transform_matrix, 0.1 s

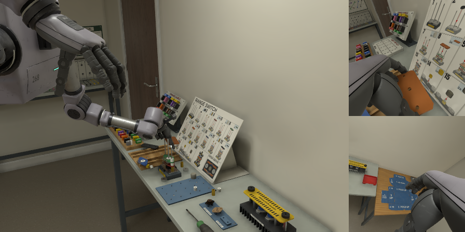R 325 -310 599, 0 0 -100, 100 0 0, 96, tips 15 -12 123, 26 105 124, 5 106 125, -16 106 122, -40 102 103. L 346 564 102, 36 12 -92, 32 -95 0, 59, tips 15 3 125, 25 -98 125, 5 -45 63, -12 -43 56, -28 -40 51. Base. Camera 554 -887 752, -12 94 -33, 99 11 -4
right matrix: 0.000 1.000 0.000 0.325 1.000 0.000 0.000 -0.310 0.000 0.000 -1.000 0.599; gripper: 0.096; thumb: 0.015 -0.012 0.123; index: 0.026 0.105 0.124; middle: 0.005 0.106 0.125; ring: -0.016 0.106 0.122; little: -0.040 0.102 0.103
left matrix: 0.875 0.320 0.364 0.346 0.295 -0.947 0.124 0.564 0.385 -0.002 -0.923 0.102; gripper: 0.059; thumb: 0.015 0.003 0.125; index: 0.025 -0.098 0.125; middle: 0.005 -0.045 0.063; ring: -0.012 -0.043 0.056; little: -0.028 -0.040 0.051
base: 0.000 0.000 0.000

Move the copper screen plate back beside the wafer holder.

left matrix: 0.882 0.278 0.379 0.342 0.251 -0.960 0.121 0.585 0.398 -0.012 -0.917 0.054; gripper: 0.044; thumb: 0.019 -0.029 0.125; index: 0.022 -0.062 0.124; middle: 0.005 -0.044 0.063; little: -0.028 -0.041 0.051
